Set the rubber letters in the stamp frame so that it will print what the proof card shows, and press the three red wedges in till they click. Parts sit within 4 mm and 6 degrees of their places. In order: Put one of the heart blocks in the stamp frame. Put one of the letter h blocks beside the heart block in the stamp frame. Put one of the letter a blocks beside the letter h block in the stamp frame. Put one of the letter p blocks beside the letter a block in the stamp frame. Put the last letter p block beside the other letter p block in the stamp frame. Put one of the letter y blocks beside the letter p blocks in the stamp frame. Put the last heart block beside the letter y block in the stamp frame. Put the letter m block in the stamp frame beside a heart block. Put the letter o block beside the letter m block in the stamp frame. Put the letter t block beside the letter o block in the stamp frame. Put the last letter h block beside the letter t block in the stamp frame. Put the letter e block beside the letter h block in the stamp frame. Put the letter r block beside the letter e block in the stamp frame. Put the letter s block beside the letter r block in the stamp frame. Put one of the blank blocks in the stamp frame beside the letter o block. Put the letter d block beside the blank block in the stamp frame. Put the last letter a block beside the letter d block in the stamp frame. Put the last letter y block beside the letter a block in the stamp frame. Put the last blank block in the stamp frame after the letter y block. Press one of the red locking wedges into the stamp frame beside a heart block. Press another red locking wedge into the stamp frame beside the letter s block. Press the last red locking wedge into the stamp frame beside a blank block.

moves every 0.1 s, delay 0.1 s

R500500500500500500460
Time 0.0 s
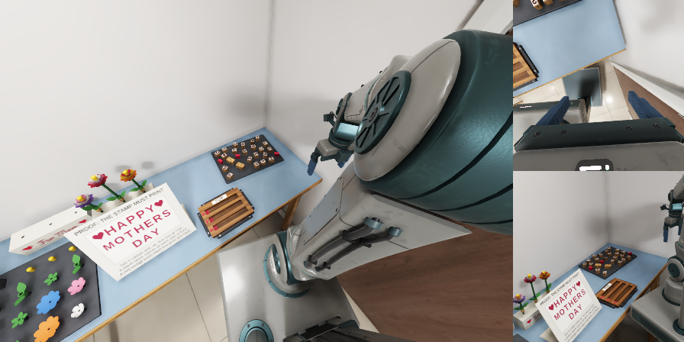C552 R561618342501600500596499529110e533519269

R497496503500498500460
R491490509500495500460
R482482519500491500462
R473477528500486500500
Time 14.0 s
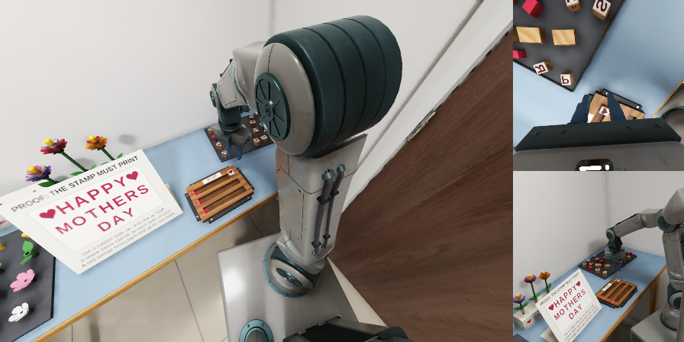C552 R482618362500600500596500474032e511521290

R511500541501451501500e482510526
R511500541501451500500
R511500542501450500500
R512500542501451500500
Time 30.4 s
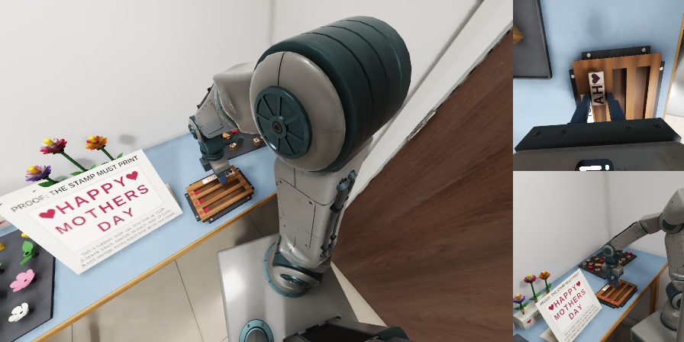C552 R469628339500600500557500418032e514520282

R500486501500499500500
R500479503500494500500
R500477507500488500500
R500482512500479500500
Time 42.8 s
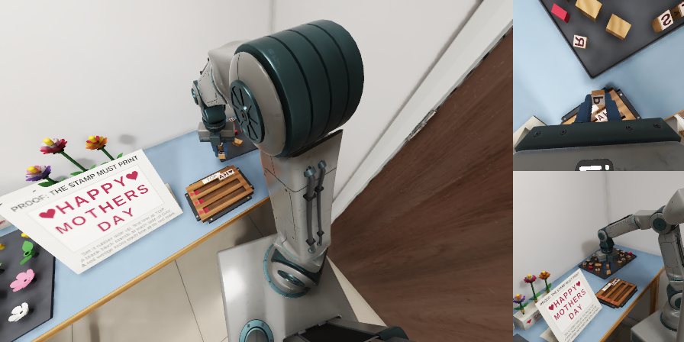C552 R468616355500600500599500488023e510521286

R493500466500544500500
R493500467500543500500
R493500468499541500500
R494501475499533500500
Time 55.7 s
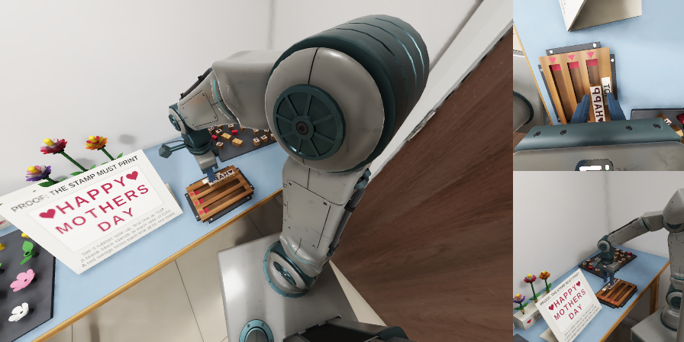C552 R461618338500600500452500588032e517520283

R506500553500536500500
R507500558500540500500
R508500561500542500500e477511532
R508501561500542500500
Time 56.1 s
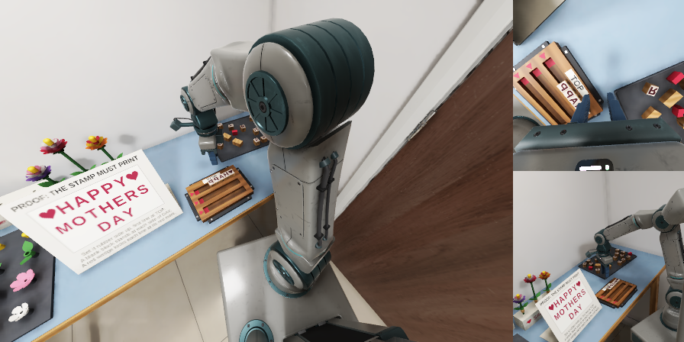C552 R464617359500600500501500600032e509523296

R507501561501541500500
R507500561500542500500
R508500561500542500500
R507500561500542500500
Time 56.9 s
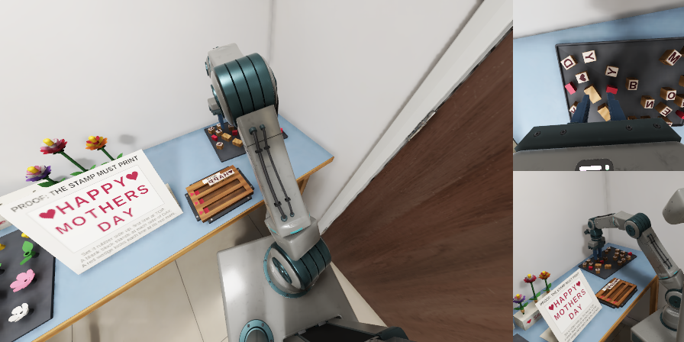C552 R470618407500600500592500540032e494542326

R502511520500514500500
R501510509501507500500
R500507502
R500503500
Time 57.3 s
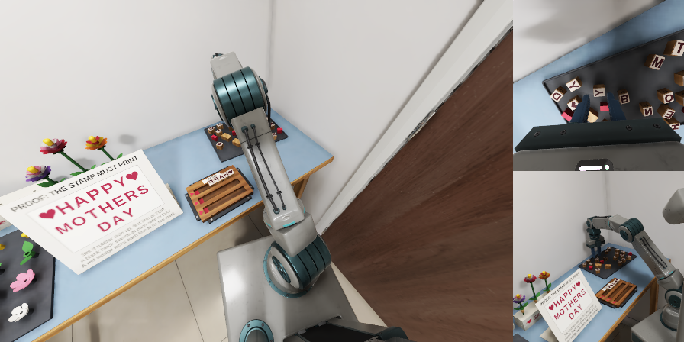C552 R471622414500600500597500523032e492547330

R500501500
hold
R500500500
hold
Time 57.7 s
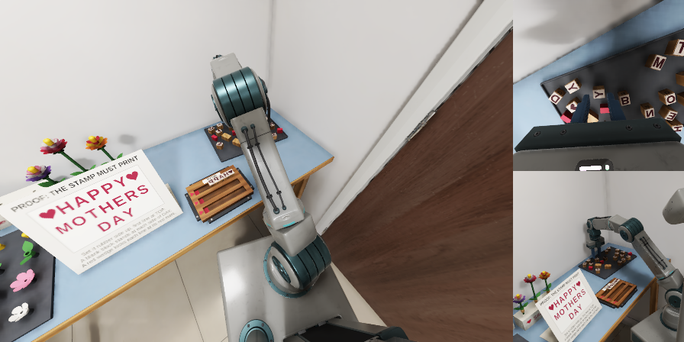C552 R471622414500600500597500523032e492547330

hold
R501505500500499500500
R501510500
R501513500
R500513499
R500510500
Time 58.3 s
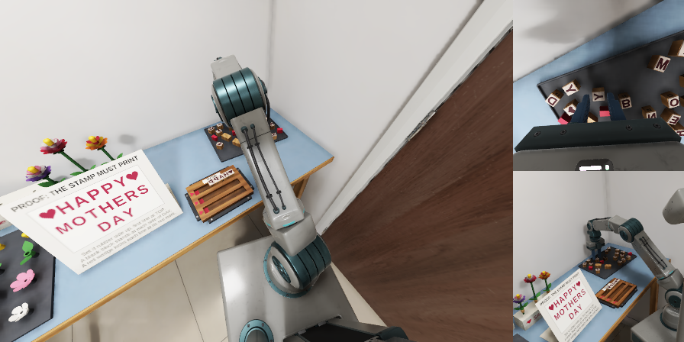C552 R471626414500600500597500524032e492547331

R500507500
hold
hold
hold
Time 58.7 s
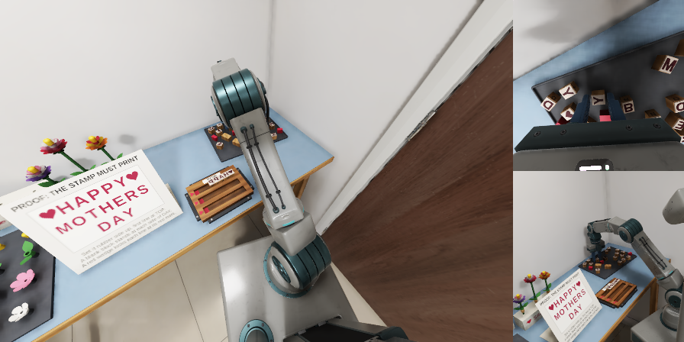C552 R471629414500600500597500524032e491548332

R500500500500500500468
hold
hold
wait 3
R500494500
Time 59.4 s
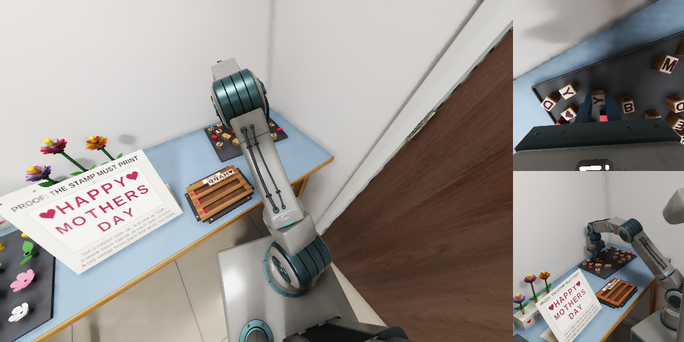C552 R471629414500600500597500524023e491548332

R500487500
R500478500
R500475498
R499475492500503500500
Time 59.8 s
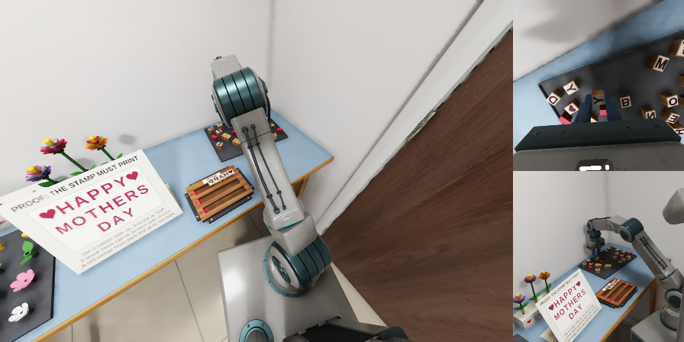C552 R471621414500600500597500524023e493546330

R497479483500507500500
R494488469499513500500e497481472
R492495457499518500500e497477463
R490499445499522500500
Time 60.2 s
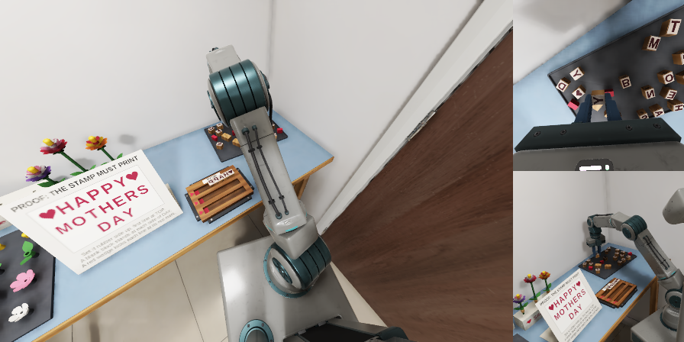C552 R469616403500600500600500508023e492539320

R490499439500524499500
R489499437500526499500
R489500437499526500500
R489500436499526500500
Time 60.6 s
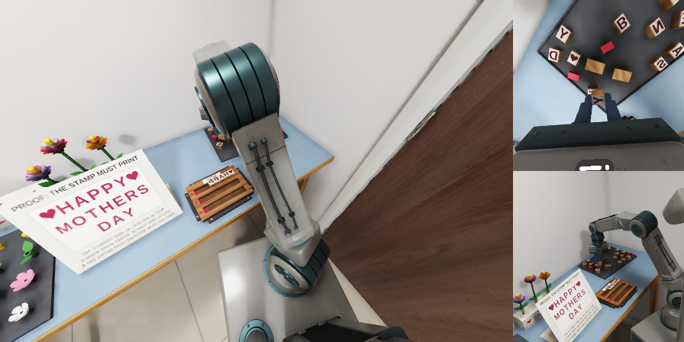C552 R464616378500600501596500473023e496528301

R489500436499526500500
R488499436499527500500
R489499437499527500500
R490499438499526499500
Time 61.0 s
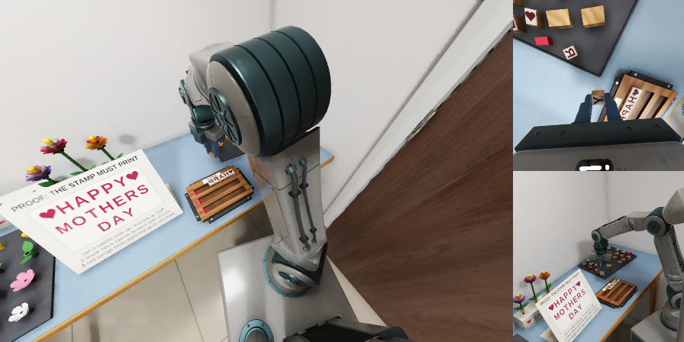C552 R460616352499600500580501440023e506522286

R490500442500524499500
R492502453500520500500
R494504465499515500500
R496509480499509500500
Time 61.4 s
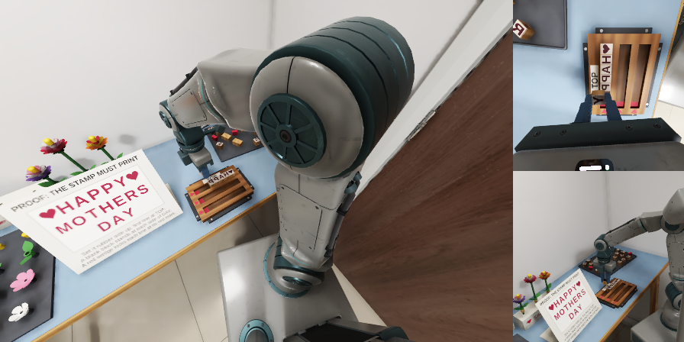C552 R456616333500600501560501420023e516519280

R498513490499504500500
R499514497
R500512500
R500509500
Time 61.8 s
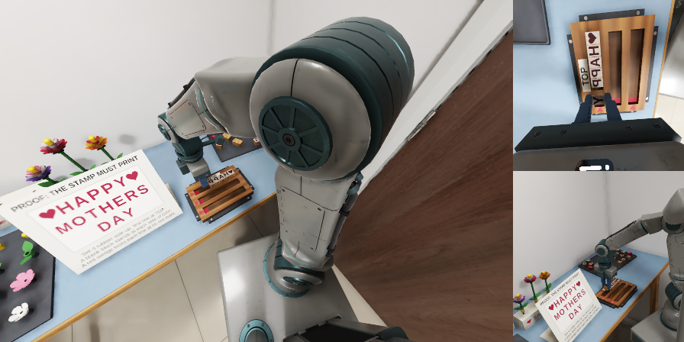C552 R456622330500600500557500418023e514520280

R500505500
hold
R500501500
hold
hold
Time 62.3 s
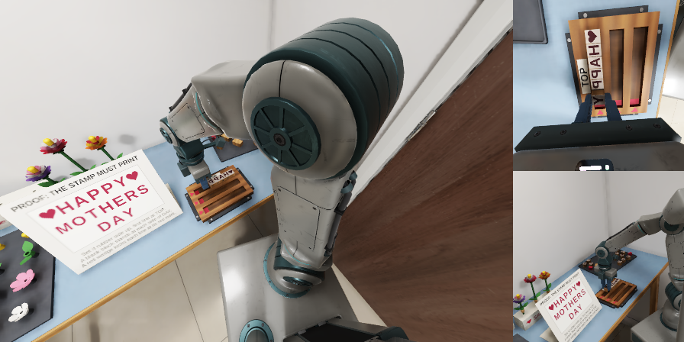C552 R456623330500600500557500418023e513520280

hold
R501503501
R501506501
R501509501
R501509501
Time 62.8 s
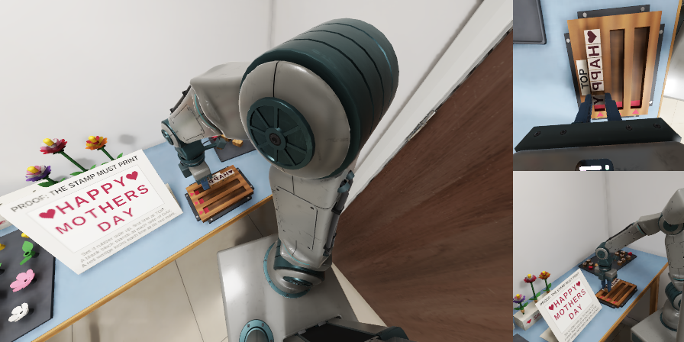C552 R456625330500600500557500418023e512520281

R501508501
R501506501
hold
hold
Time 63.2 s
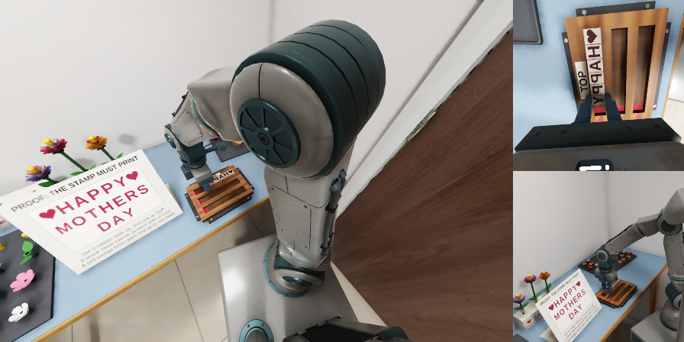C552 R456628331500600500557500418023e510520281

R501501500500501500510
R501501500500501500509
hold
hold
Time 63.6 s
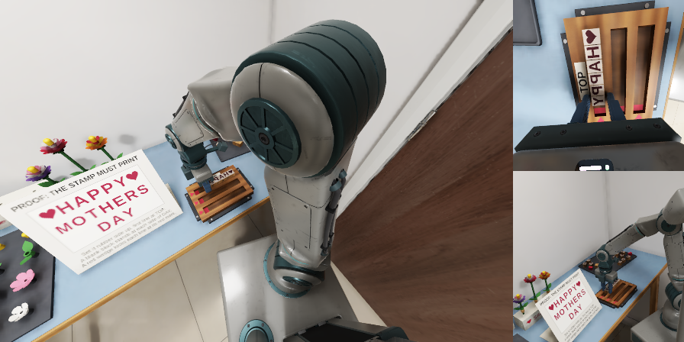C552 R456628331500600500557500418032e510520281

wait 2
R500494500
R500487502500499500500
R500479508500494500500
R500476518500488500500
R500481533500479500500
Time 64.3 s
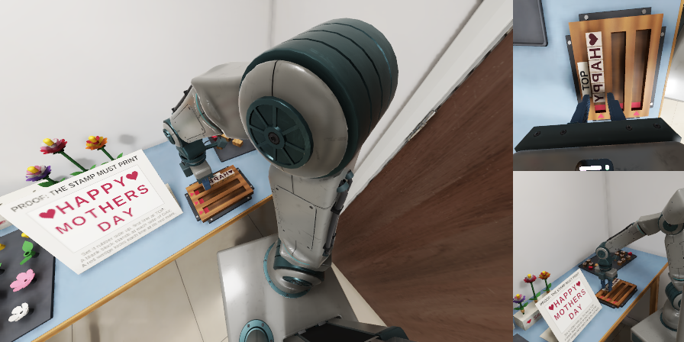C552 R456622333500600500561500421032e513520281

R500489546500471500500
R500496557500464500500
R501499564501459500500e465513527
R501500567501457500500
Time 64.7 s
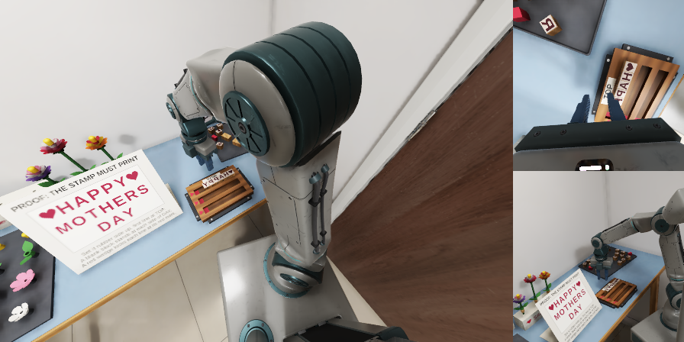C552 R457618352500600500588500452032e502523289

R501501567501456501500
R501500567500456501500
R502500567500456501500
R501500566501457500500
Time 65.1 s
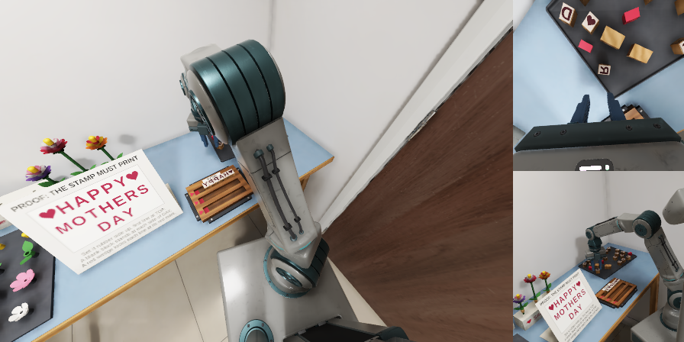C552 R457617379500600499599500511032e492532307

R501501562501460500500
R501504550501467500500
R501508536501476501500
R500509520501486501500
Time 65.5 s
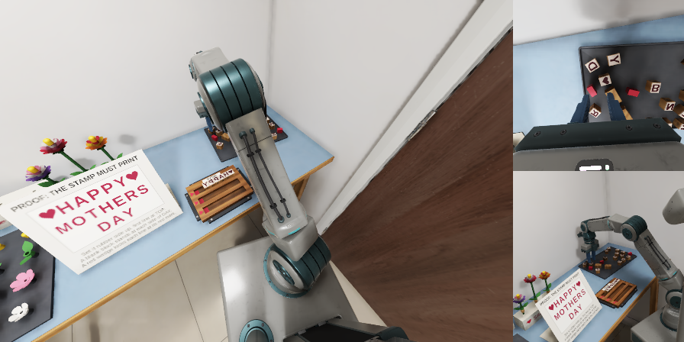C552 R458619402500600499581500559032e490542323

R500509510501493500500
R499507503
R500504501
R500502500
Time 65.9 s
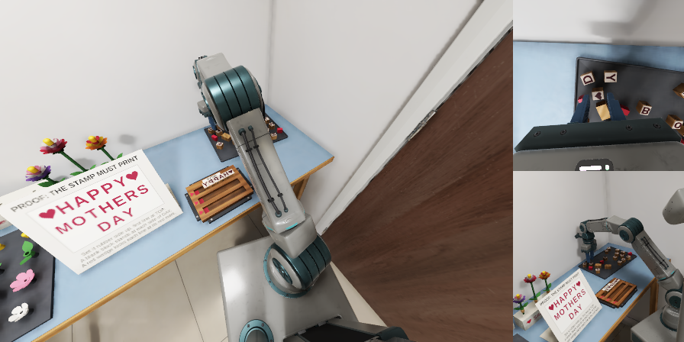C552 R458622406500600500575500566032e489544326

hold
hold
hold
R500504498500498500500
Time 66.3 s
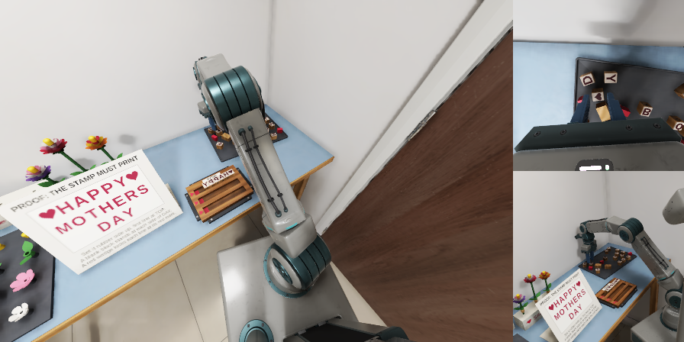C552 R457622406500600500575500566032e489544326

R501509497500497500500
R501513498
R500512499
R500510500
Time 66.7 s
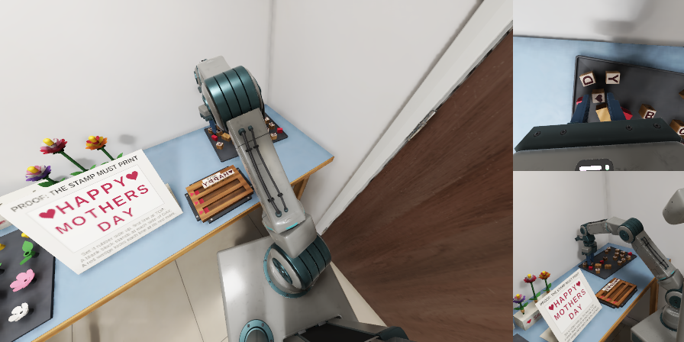C552 R458627405500600500573500568032e489545326

R500506500
R500503500
hold
R500500500500499500468
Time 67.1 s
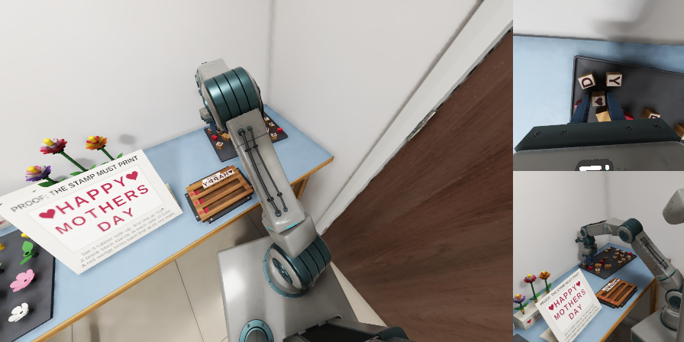C552 R458628405500600500573500568032e489545326

hold
hold
R500500500
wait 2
R500494500
R500487500
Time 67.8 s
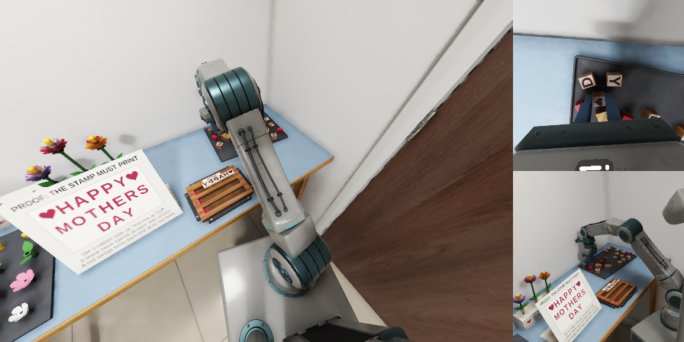C552 R458628405500600500573500569023e489545326

R500479500
R500475499
R500476491500496500500
R499479481500490500500
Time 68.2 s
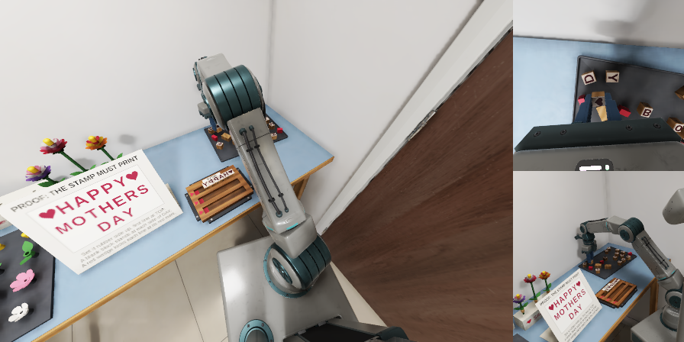C552 R458620405500600501573499569023e490542324

R498488466500482500500
R496495452499475500500e511475466
R496499440499469500500
R495499434500466500500
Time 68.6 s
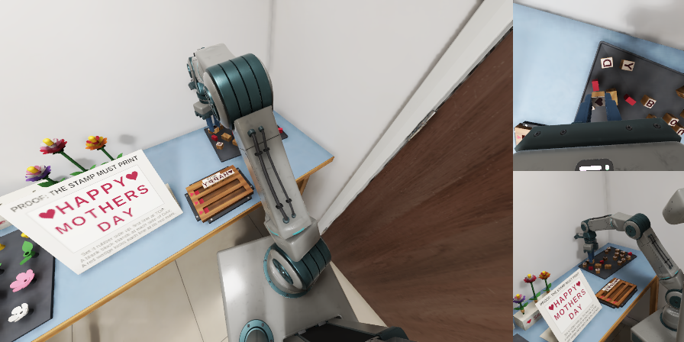C552 R456616390500600500551500586023e495533311

R495499431500464500500
R495500430500464500500
R495500430499464500500
R495500431499464500500
